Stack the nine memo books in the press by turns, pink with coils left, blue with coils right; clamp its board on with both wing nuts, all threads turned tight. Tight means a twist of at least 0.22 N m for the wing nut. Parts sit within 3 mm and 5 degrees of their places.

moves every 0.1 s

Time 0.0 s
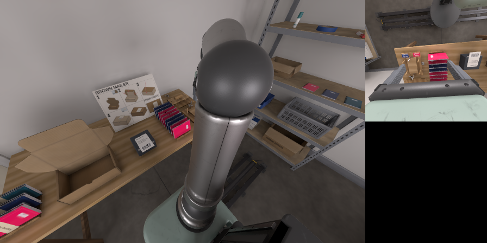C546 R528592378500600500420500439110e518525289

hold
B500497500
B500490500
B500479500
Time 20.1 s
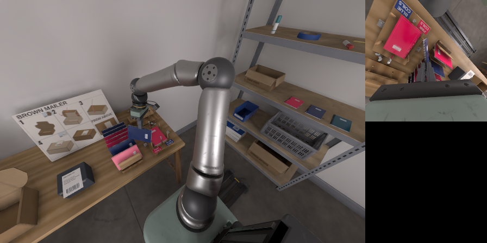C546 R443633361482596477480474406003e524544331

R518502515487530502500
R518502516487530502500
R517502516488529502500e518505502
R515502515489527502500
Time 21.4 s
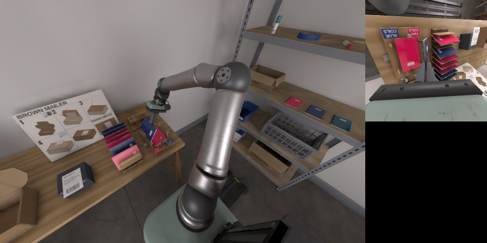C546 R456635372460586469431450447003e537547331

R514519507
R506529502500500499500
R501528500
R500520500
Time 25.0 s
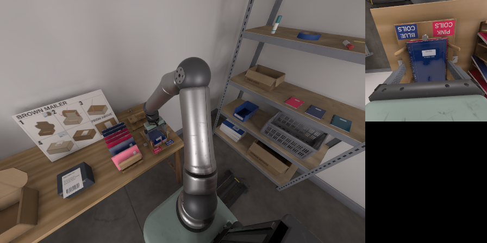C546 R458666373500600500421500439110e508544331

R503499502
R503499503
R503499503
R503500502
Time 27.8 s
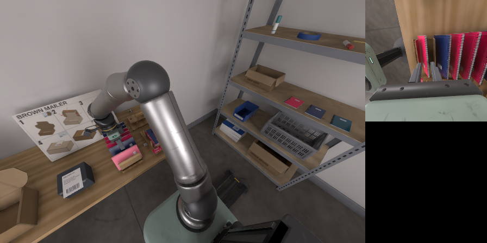C546 R419646337513598484441521578023e481540315

hold
hold
R502511498
R503522496
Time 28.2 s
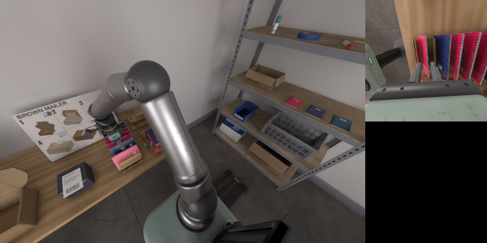C546 R420648337512598484440520578023e481541315

R503523495
R504519495
R506513492500500500500
R509509488
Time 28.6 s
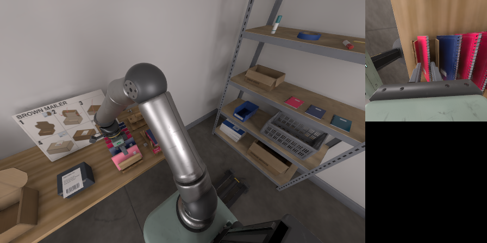C546 R422657334513598483441521578023e479542316

R509506488
R507505491
R504504495
R502503498500500500477
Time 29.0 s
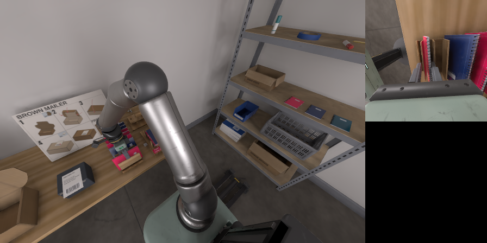C546 R425659330512598484440521578023e480541315

hold
hold
hold
R500498500
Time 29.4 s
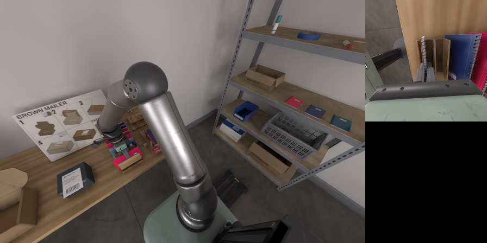C546 R425660330512598483441521578004e480541315

R500487503e507496499
R501472507501500501500e514490493
R507459512504500503500e523482480
R513452514507500506500e531476468
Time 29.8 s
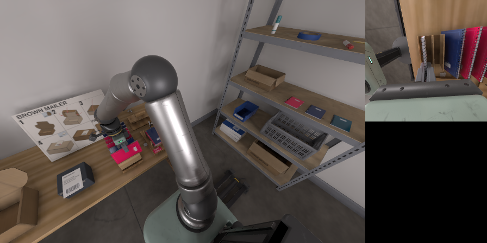C546 R427646334509599488440515578004e486536311

R521450515511499509500e538473456
R526455517514495509500
R526472520509485502500
R523489525503474493500
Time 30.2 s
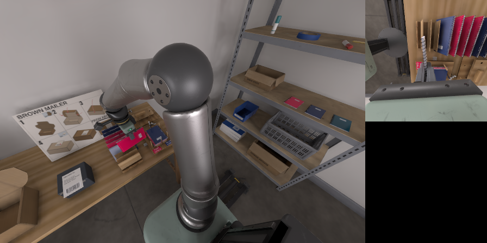C546 R438630342502600503427499568004e500527294

R519500527500470488500
R518503525499469487500
R517504525498469487500
R517505525498470487500
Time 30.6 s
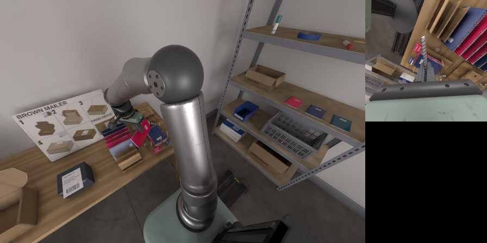C546 R446631354519598506405517527004e498529301

R517504525499470486500
R517503526499469486500
R516504526498469487500
R516504526498470488500e500505513
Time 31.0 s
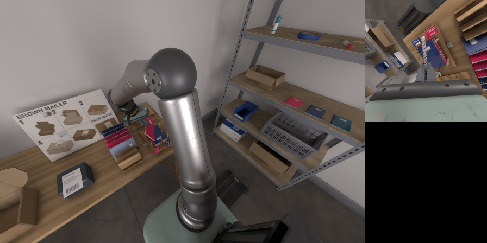C546 R452633364532593515407535486004e496532308

R515503525499471488500e501504511
R514502522499474489500e501503507
R510502517499479491500
R507502513500485494500
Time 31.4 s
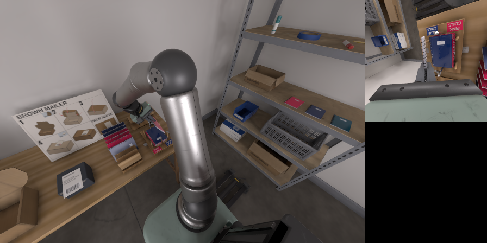C546 R459634374539587529428549450004e496534311

R503501506500493497500
R501500501
hold
R500499500500500500500
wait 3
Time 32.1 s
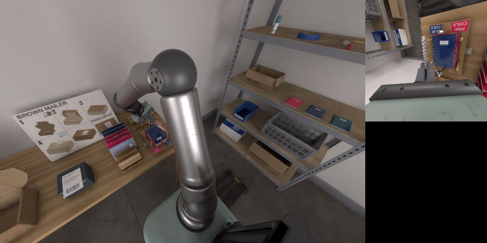C546 R459634375540587530431550447004e496534312

R500511500
R500523500
R499531500
R499533500
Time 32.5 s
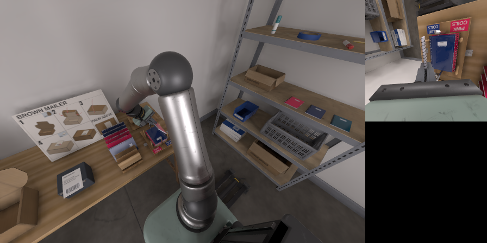C546 R459642375540587530431550447004e494536316

R499528500501499500500
R499520499
R500511499
R500505500500500501540
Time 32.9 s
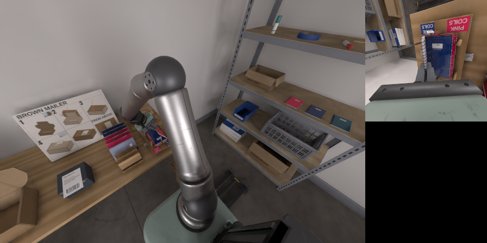C546 R459652375540586531432550447004e490540320

R500501500500500501540
R500500500500500500540
R500500500500500500540
R500500500500500500540
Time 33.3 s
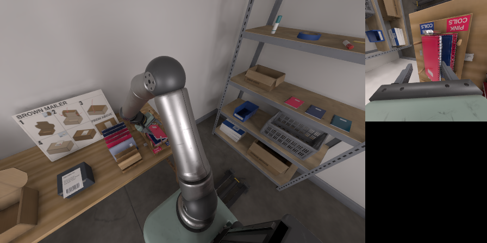C546 R459652375539587531431550447084e490540320

R500500500500500500525
hold
hold
R500501500499500501500
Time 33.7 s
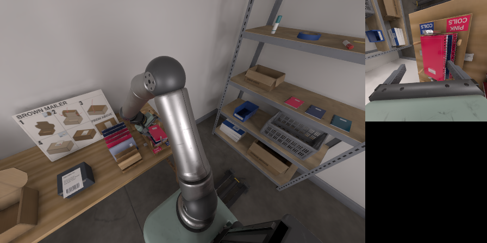C546 R459652375539587531431550447109e490540320

R501508500495500505500
R501515500491501510500
R500519500488501515500e523504515
R498519499487500517500e528506518
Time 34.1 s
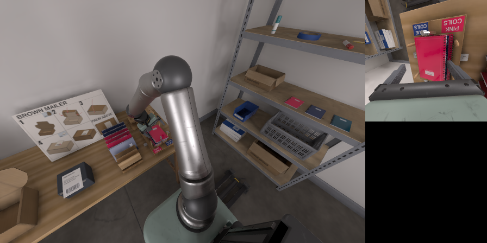C546 R459658375526594520425533443109e496541324

R497517498487500517500
R495513497489500515500
R496509497491500512500
R497506498494500509500
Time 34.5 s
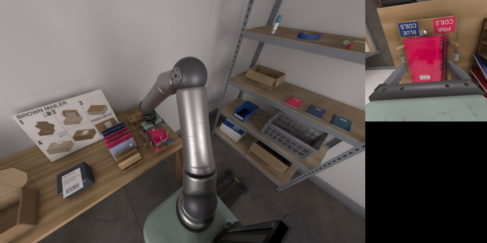C546 R457664374506600504421508439109e507544331

R497503498497500505500
R497501497
R497500497
R497499497
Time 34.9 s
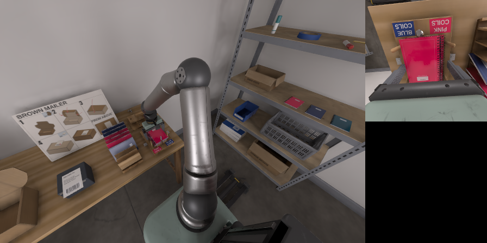C546 R456665373500600500421500439109e508545332

R497499497
R496499497
R496500498
R497500498
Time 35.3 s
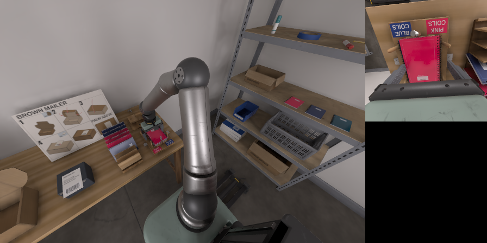C546 R454664372500600500421500439109e507544332

hold
hold
hold
R500496501
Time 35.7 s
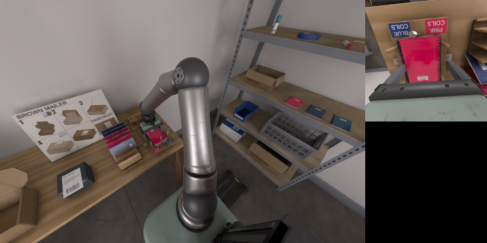C546 R454664371500600500421500439109e507544332

R501491501
R501478500
R498466499499498500460
R488459495498489500460
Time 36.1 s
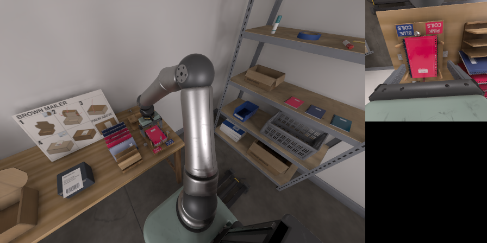C546 R453653371500600499423500437095e509541327

R478461490497479500460
R471475486495471501460e500503505
R467490485495467501460e496512517
R466498485495466501474e490516521
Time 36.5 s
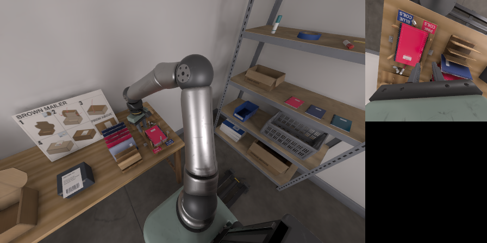C546 R440643365501600493458494409023e509541327

R465499483495465501500e486517522
R465499484495465501500e483519522
R465500484495466500500
R466500483495466500500
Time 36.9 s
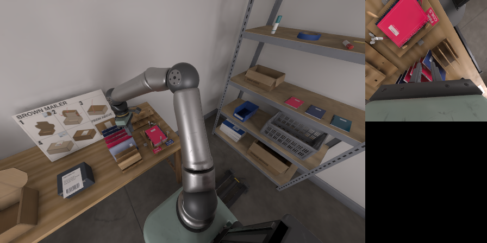C546 R424643358506599487511486402023e501550337

R467500484495466501500
R469500486495468501500
R472501487495471501500
R481507489497480501500
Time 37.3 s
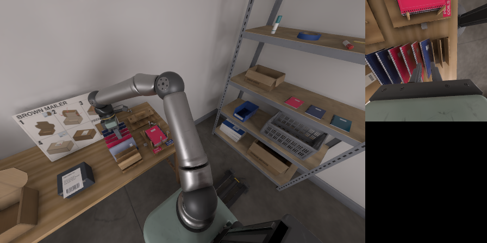C546 R411644351512598483554480418023e490559342

R490512492498489500500
R496509496499495500500
Re501504503
hold
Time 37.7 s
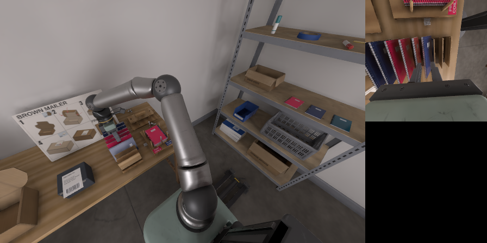C546 R410646350513598483559479422023e487562344

hold
R502511499
R503522497
R502523496
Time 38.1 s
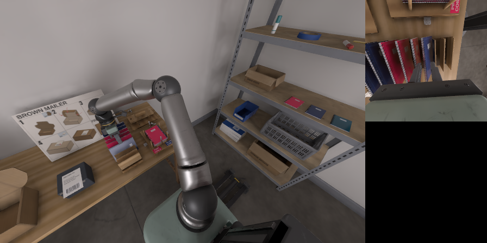C546 R410651349513598483559479422023e487563345

R503518494
R507513491
R510509488
R510507488
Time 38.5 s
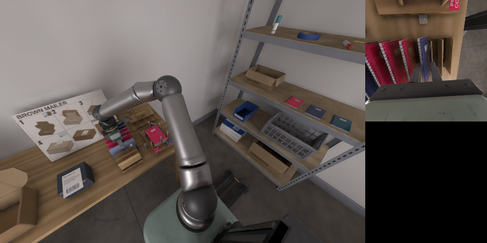C546 R414658345513598483559479422023e488563346

R507506491
R504504495
R501502498500500500477
hold
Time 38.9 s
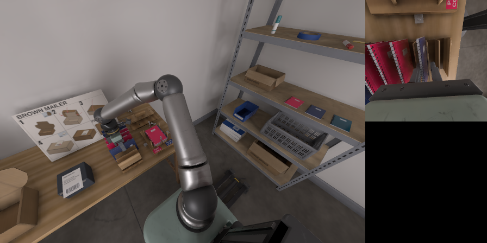C546 R415660343513598483559479422008e489563345

hold
hold
R500498500
R501487503501500500500e506496499
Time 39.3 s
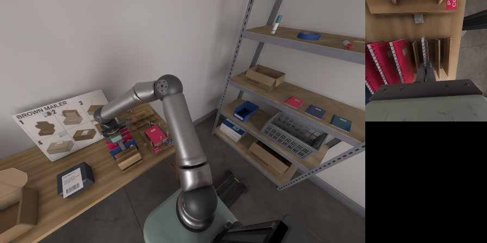C546 R415659343513598483559479422004e489562345

R502473508502500501500
R507460512504500504500
R514453514508500506500
R523453515511503509500
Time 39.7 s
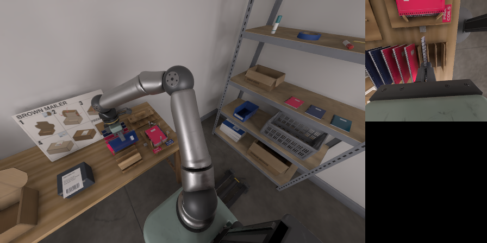C546 R420641348505600493560491420004e498553339

R529459516511507511500
R530476516504517508500e538477475
R526492515494526504500
R521501515488529502500
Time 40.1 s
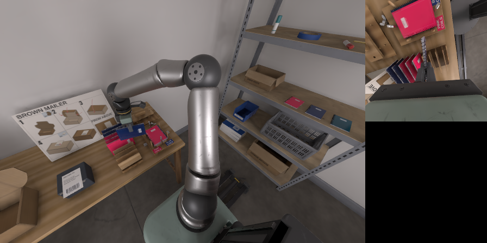C546 R432632355494600494534497406004e514541328

R520502513487530501500
R520503512487530501500
R520503513487530502500
R520502514487530502500
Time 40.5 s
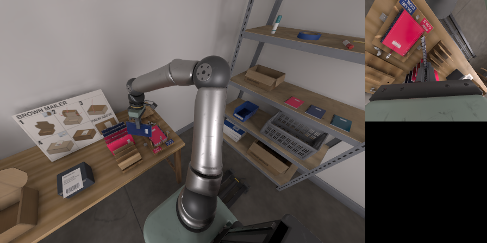C546 R441633361485597479488477403004e521543330

R519502514487530502500e519505504
R519502514487530502500e519505503
R519502514487530502500e517503501
R517502514488528501500e516503500
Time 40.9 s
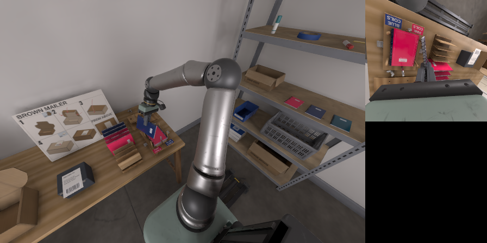C546 R449634367470591471448459425004e529544330

R516502512489525501500
R512501510491520501500
R509501507494514501500
R504500504497507500500
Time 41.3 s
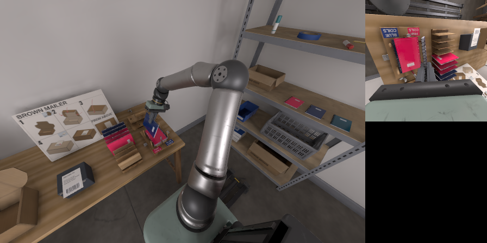C546 R454634371460587469431450447004e534545330

R501500501
hold
hold
hold
